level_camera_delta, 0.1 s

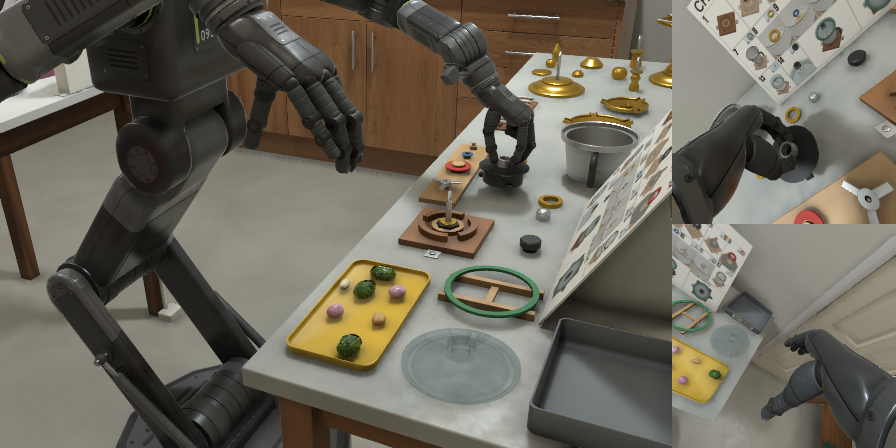R -43 264 694, 0 100 0, 90 0 -44, 96, tips 15 -12 123, 21 106 124, 4 106 125, -13 107 122, -28 104 102. L 307 517 1266, 0 100 0, -86 0 51, 20, tips 16 -25 124, 24 -60 125, 7 -61 126, -10 -41 57, -22 -41 52. Base. Camera 584, -1 46 89, 100 3 0

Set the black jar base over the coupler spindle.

R500500500 L478462471500500500485t501484496i499506498m499509497r500498499l500500500 B500500500
